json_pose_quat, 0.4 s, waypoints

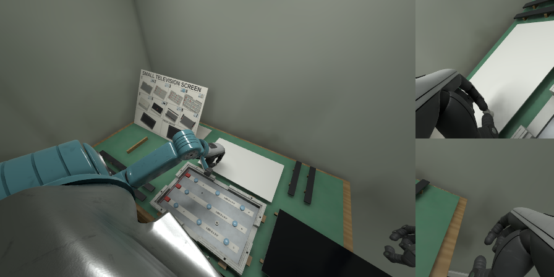R 529 -210 80, 8 23 -97, 99 -13 5, 13, tips 18 28 106, 17 67 107, 6 44 75. L 411 300 60, 6 1 -100, -100 -2 -6, 2, tips 17 -34 106, 18 -57 108, 7 -44 64. Base. Head 45 43. Camera 124 58 555, 52 51 -69, 71 -71 0
{"right": {"position": [0.529, -0.210, 0.080], "rotation": [0.063, -0.744, -0.657, -0.107], "gripper": 0.013, "thumb": [0.018, 0.028, 0.106], "index": [0.017, 0.067, 0.107], "middle": [0.006, 0.044, 0.075]}, "left": {"position": [0.411, 0.300, 0.060], "rotation": [0.026, -0.713, 0.700, -0.018], "gripper": 0.002, "thumb": [0.017, -0.034, 0.106], "index": [0.018, -0.057, 0.108], "middle": [0.007, -0.044, 0.064]}, "base": [0.000, 0.000, 0.000], "head": [0.783, 0.755]}

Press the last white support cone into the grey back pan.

{"right": {"rotation": [0.061, -0.742, -0.658, -0.109], "thumb": [0.018, 0.027, 0.107], "middle": [0.005, 0.044, 0.074]}, "left": {"position": [0.325, 0.272, 0.043], "rotation": [0.016, -0.523, 0.852, -0.023], "gripper": 0.000, "thumb": [0.018, -0.039, 0.104], "index": [0.019, -0.051, 0.105], "middle": [0.007, -0.045, 0.063]}}
